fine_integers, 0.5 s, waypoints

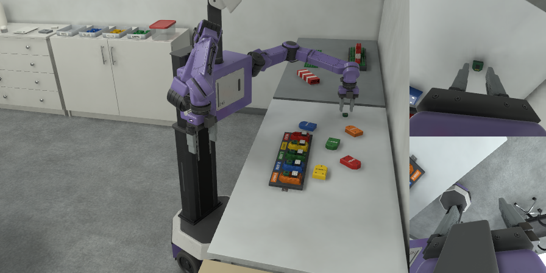R 372 -445 1069, 0 0 -100, 0 -100 0, 94. L 424 590 823, 0 0 -100, 82 58 0, 40. Base. Camera 1239 -1333 1778, -61 63 -48, 74 67 -5
37198,-44522,106895,31416,16,9,9400,42368,58955,82317,-14469,-27866,8,3985,0,0,0

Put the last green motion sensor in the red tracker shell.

37194,-44503,106905,31413,16,9,9400,42406,58774,80114,-14517,-27825,-19,3985,-16,0,-5
